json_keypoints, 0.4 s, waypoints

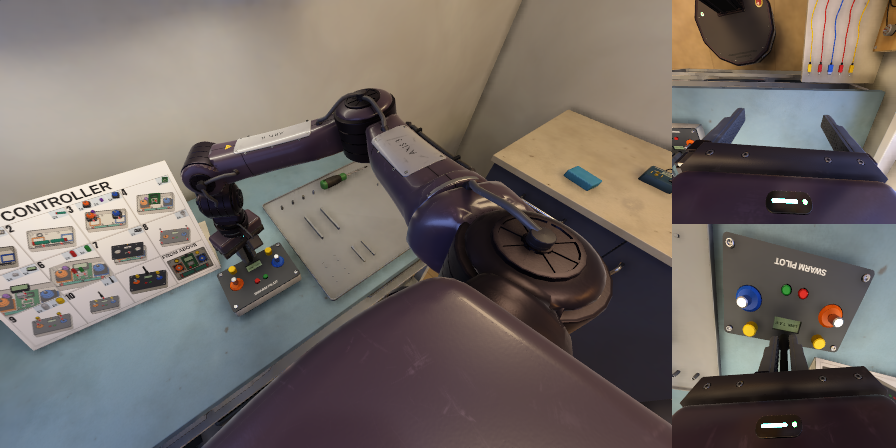R 522 -156 59, 0 0 -100, -10 99 0, 14. L 337 280 232, 0 0 -100, 24 97 0, 110. Base. Head -46 52. Camera 107 -53 649, 43 -45 -78, -72 -70 0
{"right": {"points": [521.6, -156.1, 178.9, 523.4, -173.0, 58.8, 519.9, -139.2, 58.9]}, "left": {"points": [337.3, 279.5, 352.0, 352.7, 342.6, 232.0, 321.3, 216.5, 232.0]}, "base": [0.0, 0.0, 0.000], "head": [-0.800, 0.900]}

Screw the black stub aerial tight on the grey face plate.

{"right": {"points": [521.6, -156.7, 178.2, 524.3, -181.0, 58.2, 518.7, -132.3, 58.3]}, "left": {"points": [337.7, 279.0, 352.1, 353.0, 342.2, 232.1, 321.6, 216.1, 232.1]}, "base": [0.2, 0.2, 0.000]}
